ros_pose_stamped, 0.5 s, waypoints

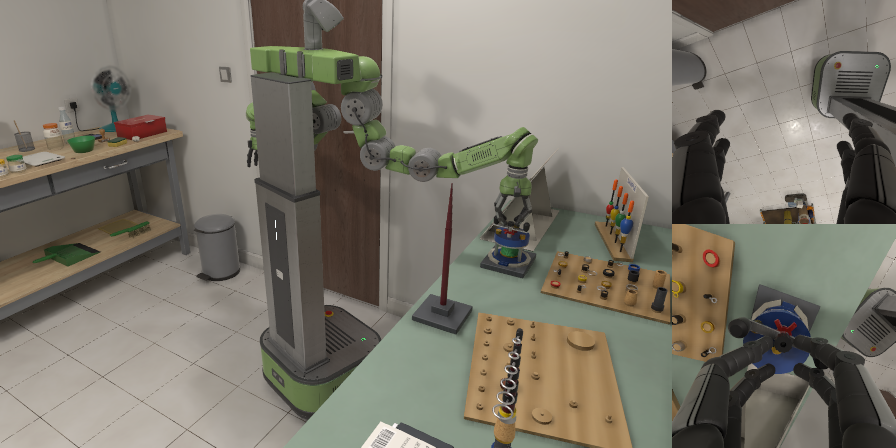R 305 -668 162, 0 0 -100, -62 78 0, 22, tips 18 -19 147, 18 19 146, -18 19 146, -18 -19 146. L 36 471 124, 0 0 -100, 0 -100 0, 126, tips 18 74 147, 18 -74 147, -18 -74 147, -18 74 147. Base. Camera -1017 -1483 820, 55 73 -41, 79 -61 -3
right_pose: {position: {x: 0.3051, y: -0.6681, z: 0.1621}, orientation: {x: -0.330, y: 0.944, z: 0.002, w: 0.000}}
right_gripper: {position: 0.0218}
right_thumb: {thumb_x: 0.0182, thumb_y: -0.0191, thumb_z: 0.1467}
right_index: {index_x: 0.0184, index_y: 0.0187, index_z: 0.1464}
right_middle: {middle_x: -0.0184, middle_y: 0.0188, middle_z: 0.1463}
right_ring: {ring_x: -0.0184, ring_y: -0.0187, ring_z: 0.1465}
left_pose: {position: {x: 0.0364, y: 0.4711, z: 0.1243}, orientation: {x: -1.000, y: 0.000, z: 0.001, w: 0.000}}
left_gripper: {position: 0.1261}
left_thumb: {thumb_x: 0.0184, thumb_y: 0.0740, thumb_z: 0.1466}
left_index: {index_x: 0.0184, index_y: -0.0741, index_z: 0.1465}
left_middle: {middle_x: -0.0184, middle_y: -0.0741, middle_z: 0.1465}
left_ring: {ring_x: -0.0184, ring_y: 0.0741, ring_z: 0.1465}
base: {forward: 0.0000, left: 0.0000, turn_left: 0.000}

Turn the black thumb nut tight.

right_pose: {position: {x: 0.3052, y: -0.6683, z: 0.1622}, orientation: {x: -0.328, y: 0.945, z: 0.002, w: 0.000}}
right_gripper: {position: 0.0118}
right_thumb: {thumb_x: 0.0181, thumb_y: -0.0141, thumb_z: 0.1467}
right_index: {index_x: 0.0184, index_y: 0.0137, index_z: 0.1464}
right_middle: {middle_x: -0.0184, middle_y: 0.0148, middle_z: 0.1463}
right_ring: {ring_x: -0.0184, ring_y: -0.0137, ring_z: 0.1465}
left_pose: {position: {x: 0.0363, y: 0.4710, z: 0.1244}, orientation: {x: -1.000, y: 0.000, z: 0.001, w: 0.000}}
base: {forward: -0.0001, left: 0.0000, turn_left: 0.000}
